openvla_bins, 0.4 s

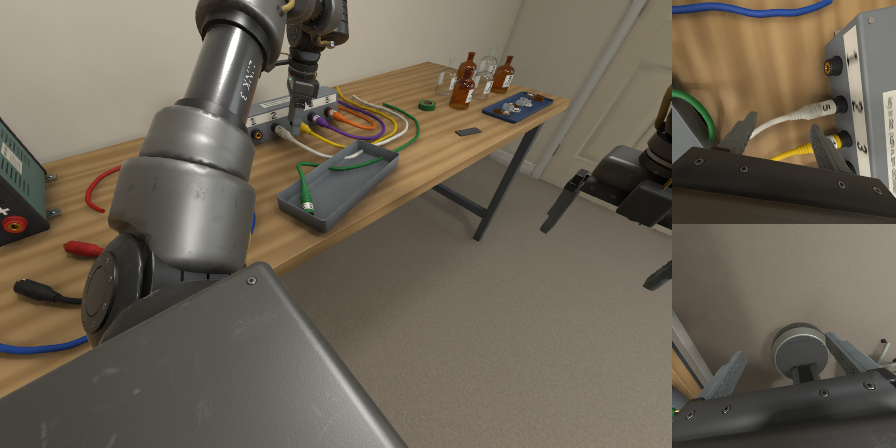R 344 33 363, 0 72 70, 62 55 -57, 110. L -112 -267 734, -25 72 65, -22 -70 68, 72. Camera 1227, 0 -72 -70

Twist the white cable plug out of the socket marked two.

128 128 128 128 128 128 255 114 120 160 125 141 171 168
